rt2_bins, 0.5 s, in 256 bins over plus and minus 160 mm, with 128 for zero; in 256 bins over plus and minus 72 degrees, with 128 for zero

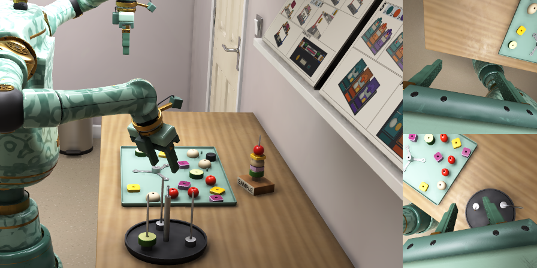R 431 -370 178, 32 33 -89, 72 -69 1, 53. L 348 342 302, 0 0 -100, 0 -100 0, 110. Base. Camera 312 -1795 771, 13 93 -34, 99 -12 5

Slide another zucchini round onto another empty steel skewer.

0 161 213 106 128 128 128 132 128 128 128 128 128 128 0 128 128 128
